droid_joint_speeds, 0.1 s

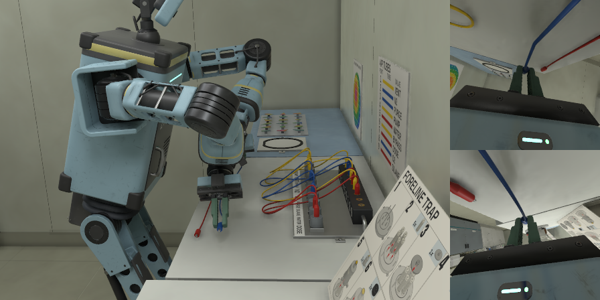R joints 110 40 -132 135 67 -109 12, 290 -342 61, 5 -74 -67, 100 1 7, 12. L joints 116 14 -136 127 87 -97 24, 293 251 58, 4 76 -65, -100 -1 -8, 12. Torso joints 481. Base. Camera 461 -1527 570, -12 96 -26, 99 11 -5

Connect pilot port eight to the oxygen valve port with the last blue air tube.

[0.50, 0.36, 0.26, 0.04, -0.34, 0.33, -0.30, 1.00, 0.37, 0.08, 0.24, -0.06, -0.32, 0.08, 0.17, 1.00, 0.004, 0.000, 0.000, 0.00]
